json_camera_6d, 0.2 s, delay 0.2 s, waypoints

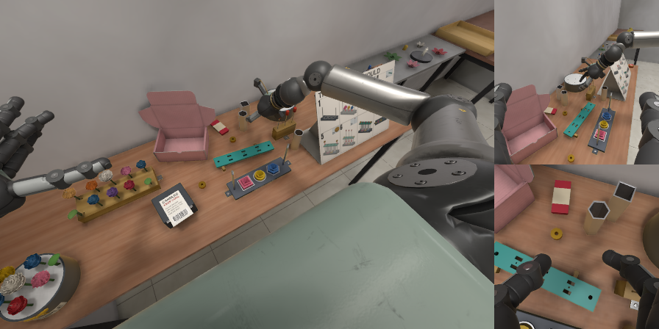R 30 -202 789, -44 4 90, 64 -68 35, 52, tips 0 -35 145, 23 99 132, 0 34 147, -23 99 132. L -281 -37 315, 58 -63 51, 81 54 -25, 126, tips 0 76 145, 23 -101 130, 0 -74 147, -23 -101 130. Base. Head -30 56. Camera 1534, 0 -55 -83
{"right": {"position": [0.030, -0.202, 0.789], "rotation": [-0.624, -0.731, -0.276, 0.644, -0.681, 0.348], "gripper": 0.052, "thumb": [0.000, -0.035, 0.145], "index": [0.023, 0.099, 0.132], "middle": [0.000, 0.034, 0.147], "ring": [-0.023, 0.099, 0.132]}, "left": {"position": [-0.281, -0.037, 0.315], "rotation": [0.119, -0.558, -0.821, 0.807, 0.536, -0.247], "gripper": 0.126, "thumb": [0.000, 0.076, 0.145], "index": [0.023, -0.101, 0.130], "middle": [0.000, -0.074, 0.147], "ring": [-0.023, -0.101, 0.130]}, "base": [0.000, 0.000, 0.000], "head": [-0.520, 0.984]}

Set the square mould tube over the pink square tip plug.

{"right": {"position": [0.007, -0.287, 0.846], "rotation": [-0.450, -0.857, -0.252, 0.826, -0.506, 0.249], "gripper": 0.052, "thumb": [0.000, -0.035, 0.145], "index": [0.023, 0.102, 0.129], "middle": [0.000, 0.034, 0.147], "ring": [-0.023, 0.102, 0.129]}, "left": {"position": [-0.282, -0.038, 0.316], "rotation": [0.120, -0.556, -0.822, 0.807, 0.537, -0.246], "gripper": 0.126, "thumb": [0.000, 0.076, 0.145], "index": [0.023, -0.103, 0.129], "middle": [0.000, -0.074, 0.147], "ring": [-0.023, -0.103, 0.129]}, "base": [0.000, 0.000, 0.000], "head": [-0.520, 0.984]}
